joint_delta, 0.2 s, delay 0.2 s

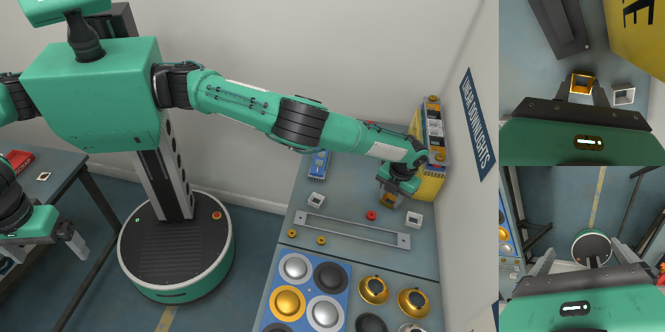R joints 110 11 -90 82 -72 96 -108, 577 39 1115, 0 0 -100, 0 -100 0, 110. L joints 105 41 117 76 -113 -59 24, 281 840 816, 1 0 -100, 75 66 0, 39. Torso joints 585. Base. Camera 880 430 1633, -69 -2 -72, 3 100 -6

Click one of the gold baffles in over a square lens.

R500501500501500500500500 L529486470547510496485490
